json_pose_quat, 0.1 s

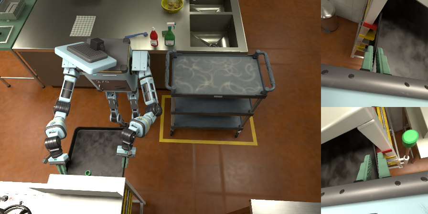R 774 -181 1092, 68 19 -70, 2 -97 -25, 15. L 711 195 1098, 68 -15 -71, 1 -98 21, 9. Base. Camera 1055 483 2444, -50 -6 -87, -6 100 -3
{"right": {"position": [0.774, -0.181, 1.092], "rotation": [0.120, -0.923, 0.036, -0.365], "gripper": 0.015}, "left": {"position": [0.711, 0.195, 1.098], "rotation": [0.096, 0.925, 0.044, 0.365], "gripper": 0.009}, "base": [0.000, 0.000, 0.000]}

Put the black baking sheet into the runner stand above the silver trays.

{"right": {"position": [0.778, -0.180, 1.090], "rotation": [0.120, -0.923, 0.039, -0.363], "gripper": 0.030}, "left": {"position": [0.715, 0.193, 1.097], "rotation": [0.094, 0.925, 0.042, 0.367], "gripper": 0.000}}
